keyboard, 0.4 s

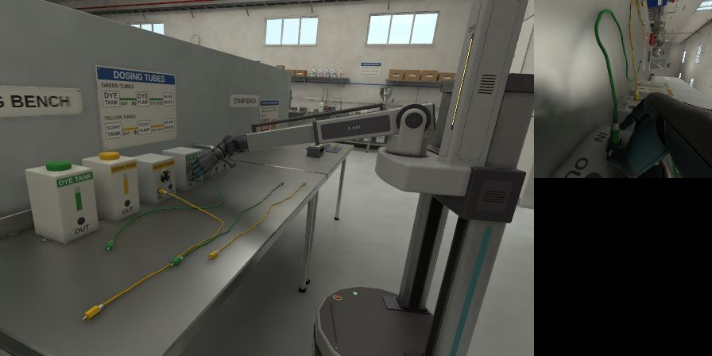R -312 381 1294, -76 64 9, -11 0 -99, 11, tips 22 28 120, 15 72 123, 6 35 85, -9 32 78, -18 32 69. Base. Camera 443, 2 27 96, 100 -6 0

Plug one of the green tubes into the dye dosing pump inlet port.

> d6 r9 s2 z15 thumb -5 -3 -1 middle 0 1 1 little 0 1 1
